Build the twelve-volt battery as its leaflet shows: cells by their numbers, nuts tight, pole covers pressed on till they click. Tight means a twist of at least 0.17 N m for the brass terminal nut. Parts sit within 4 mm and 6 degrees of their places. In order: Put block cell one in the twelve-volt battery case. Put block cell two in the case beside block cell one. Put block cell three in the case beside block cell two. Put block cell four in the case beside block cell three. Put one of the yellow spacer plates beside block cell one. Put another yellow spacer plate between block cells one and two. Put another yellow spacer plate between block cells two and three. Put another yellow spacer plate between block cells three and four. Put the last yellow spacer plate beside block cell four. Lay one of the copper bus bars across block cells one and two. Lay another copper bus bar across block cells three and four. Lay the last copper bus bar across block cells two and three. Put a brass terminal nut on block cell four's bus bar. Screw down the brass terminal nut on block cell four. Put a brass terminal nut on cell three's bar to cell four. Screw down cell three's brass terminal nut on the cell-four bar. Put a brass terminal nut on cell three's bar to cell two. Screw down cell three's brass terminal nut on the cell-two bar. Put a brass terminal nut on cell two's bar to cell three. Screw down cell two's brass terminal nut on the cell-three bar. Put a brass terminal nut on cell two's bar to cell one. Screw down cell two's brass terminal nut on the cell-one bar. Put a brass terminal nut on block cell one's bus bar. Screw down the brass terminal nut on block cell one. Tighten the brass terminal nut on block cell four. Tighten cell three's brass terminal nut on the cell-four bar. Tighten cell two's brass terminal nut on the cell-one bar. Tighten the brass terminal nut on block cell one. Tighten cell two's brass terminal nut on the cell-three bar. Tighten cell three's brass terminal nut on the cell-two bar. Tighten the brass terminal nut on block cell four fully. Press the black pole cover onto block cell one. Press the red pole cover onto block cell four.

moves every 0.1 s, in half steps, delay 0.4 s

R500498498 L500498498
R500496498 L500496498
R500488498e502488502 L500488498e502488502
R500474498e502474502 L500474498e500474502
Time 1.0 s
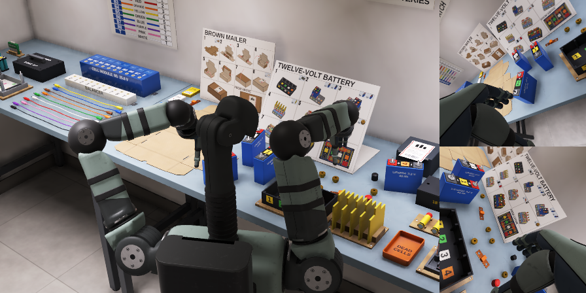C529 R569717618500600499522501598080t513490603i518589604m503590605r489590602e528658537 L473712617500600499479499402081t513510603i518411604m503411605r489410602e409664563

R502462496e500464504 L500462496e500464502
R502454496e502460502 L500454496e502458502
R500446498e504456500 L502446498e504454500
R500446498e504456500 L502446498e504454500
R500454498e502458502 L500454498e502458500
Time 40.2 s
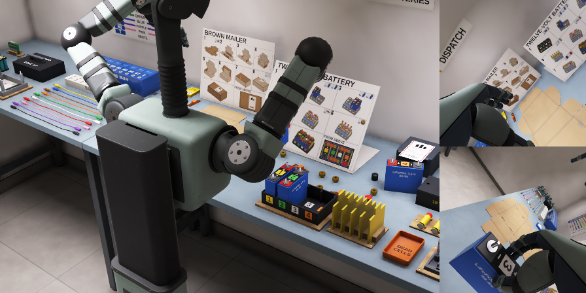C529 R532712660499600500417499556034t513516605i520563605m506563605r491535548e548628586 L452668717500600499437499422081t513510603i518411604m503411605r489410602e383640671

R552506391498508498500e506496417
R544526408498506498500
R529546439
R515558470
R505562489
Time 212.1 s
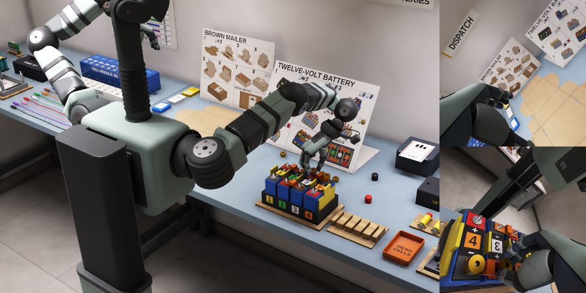C529 R555737630499600499403498477014t512526604i520552605m505554605r492536547e536664602 L428668714500600499438499422081t513510603i518411604m503411605r489410602e359640667

R498498498500416498500t500499500i500501500m500501500
R498498498500394498500t500496500i500504501m500504500
R498498498500386500500
R498500498500386500500i500502500m500502500
R500500498500386498500i500502500r500499504
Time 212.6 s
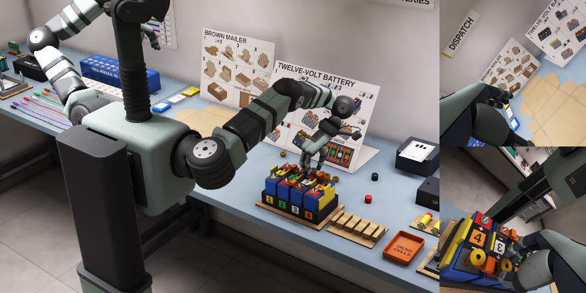C529 R555736630499600500412499453017t513524605i520553605m505555605r492536547e532662605 L429668714500600499438499422081t513510603i518411604m503411605r489410602e360640667

R500500496502386500500r500498505
R500498496502388500500r500498506
R498500496500388500500r500499505e451446488
R500500496500388498500e485448473
R502498496500386498500e512446459
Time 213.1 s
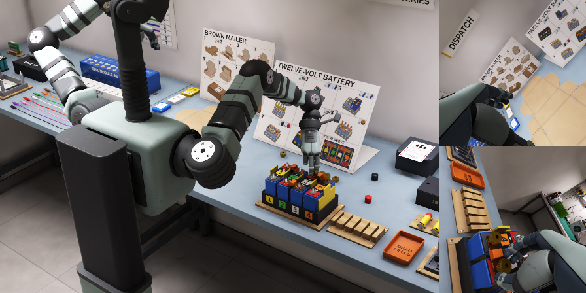C529 R555736630499600499509499400024t513521604i520558606m505558605r492535550e510649615 L428668714500600499438499422081t513510603i518411604m503411605r489410602e360640667

R502498498500386498500
R500500498500386500500
R500498498502386500500
R500498498502390500500
R500500496502398500500
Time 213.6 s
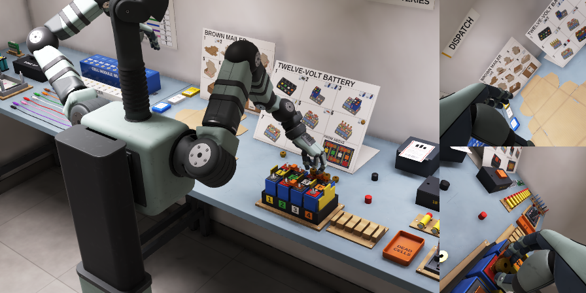C529 R555736630500600499591500458025t513521604i520558606m505558605r492534555e505634607 L429668714500600499438499422081t513510603i518411604m503411605r489410602e360640667

R502500496500404500500
R504498498500408500500
R502498498502408500500
R502498498502404500500e583520416
R502500498500398498500
